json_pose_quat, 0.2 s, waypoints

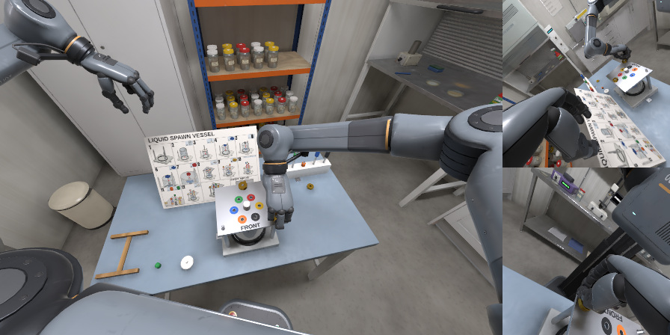R 376 -28 199, -7 -2 -100, -97 -24 7, 0, tips 27 51 119, 24 58 125, 6 64 123, -13 40 63. L 523 418 412, 0 0 -100, -34 94 0, 40, tips 16 -18 123, 26 -75 125, 6 -75 125, -13 -40 67. Base. Head 10 48. Camera 129 11 670, 66 12 -74, 18 -98 0
{"right": {"position": [0.376, -0.028, 0.199], "rotation": [0.028, 0.787, -0.616, -0.022], "gripper": 0.000, "thumb": [0.027, 0.051, 0.119], "index": [0.024, 0.058, 0.125], "middle": [0.006, 0.064, 0.123], "ring": [-0.013, 0.040, 0.063]}, "left": {"position": [0.523, 0.418, 0.412], "rotation": [0.002, 0.173, -0.985, -0.001], "gripper": 0.040, "thumb": [0.016, -0.018, 0.123], "index": [0.026, -0.075, 0.125], "middle": [0.006, -0.075, 0.125], "ring": [-0.013, -0.040, 0.067]}, "base": [0.000, 0.000, 0.000], "head": [0.179, 0.839]}

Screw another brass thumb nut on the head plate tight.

{"right": {"position": [0.376, -0.021, 0.212], "rotation": [0.025, 0.789, -0.613, -0.025], "gripper": 0.028, "thumb": [0.018, 0.023, 0.123], "index": [0.025, 0.071, 0.125], "middle": [0.006, 0.072, 0.124], "ring": [-0.013, 0.040, 0.066]}, "left": {"position": [0.522, 0.421, 0.412], "rotation": [0.002, 0.173, -0.985, 0.000], "thumb": [0.017, -0.018, 0.123]}, "base": [0.000, 0.000, 0.001]}
